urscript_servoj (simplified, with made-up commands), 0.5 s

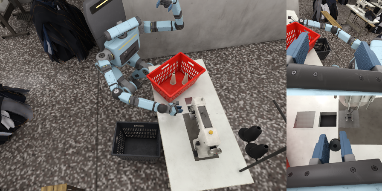R joints 86 31 -83 49 -52 42 -58, 909 -275 836, 59 66 -46, 78 -62 10, 24. L joints 89 35 -14 109 -69 73 17, 398 211 1309, 19 -98 -7, -98 -19 11, 94. Torso joints 17. Camera 1180 -960 2165, -38 39 -84, 79 61 -8
right: servoj([1.4978, 0.5484, -1.4441, 0.8482, -0.9059, 0.7299, -1.0141])
right: rq_move(191)
left: servoj([1.5613, 0.6128, -0.2522, 1.8995, -1.2126, 1.2818, 0.3054])
left: rq_move(0)
set_torso([0.017])

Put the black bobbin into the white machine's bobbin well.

right: servoj([1.4730, 0.4217, -1.4641, 0.7741, -0.9424, 0.6529, -0.9793])
right: rq_move(199)
left: servoj([1.5606, 0.6131, -0.2521, 1.9005, -1.2127, 1.2816, 0.3054])
